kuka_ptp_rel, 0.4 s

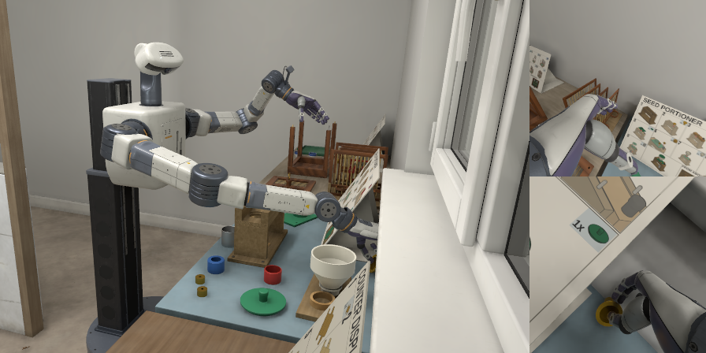R joints 78 18 -84 36 77 -27 5, 852 -171 47, 31 9 -95, 91 26 32, 21, tips 15 28 124, 23 65 125, 6 65 125, -10 40 66, -21 39 60. L joints 75 66 -38 117 -118 87 -81, 567 312 353, 50 -50 -71, -71 -71 0, 96, tips 15 12 123, 21 -106 124, 4 -106 125, -13 -107 122, -28 -104 102. Torso joints 567. Base. Camera 816 -1314 585, -25 93 -28, 96 27 5

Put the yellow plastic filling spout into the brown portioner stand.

R: PTP_REL {A1 -0.04, A2 -0.28, A3 0.20, A4 -0.56, A5 0.36, A6 -0.01, A7 -0.62}
R: GRIP(13.1)
R: SET_thumb({thumb_x 0.4, thumb_y 4.9, thumb_z 0.4})
R: SET_index({index_x 0.0, index_y -4.1, index_z 0.0})
R: SET_middle({middle_x 0.0, middle_y -4.2, middle_z -0.1})
L: PTP_REL {A1 -0.01, A2 -0.03, A3 -0.02, A4 -0.06, A5 -0.03, A6 -0.02, A7 -0.03}
